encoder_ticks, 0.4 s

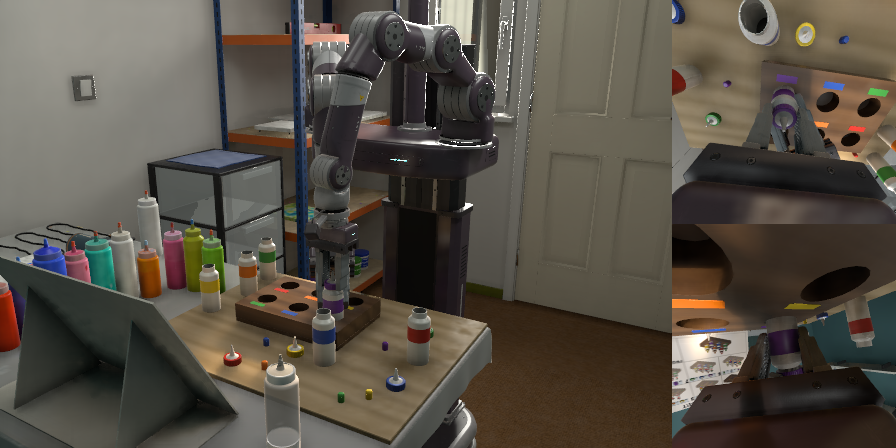R joints -36 63 38 89 0 -67 0, 440 83 82, 68 49 -55, -58 81 0, 40. L joints -15 49 20 93 0 19 -165, 446 87 129, 0 0 -100, 0 -100 0, 32. Torso joints 806. Base. Camera 1358 728 597, -78 -54 -30, -57 82 -1
1642,2764,2480,3060,2048,1291,2051,40,1879,2604,2276,3102,2047,2261,171,32,806,0,0,2048

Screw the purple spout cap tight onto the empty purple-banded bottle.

1642,2762,2480,3061,2048,1290,2051,29,1880,2605,2277,3102,2049,2259,169,47,806,0,0,2048
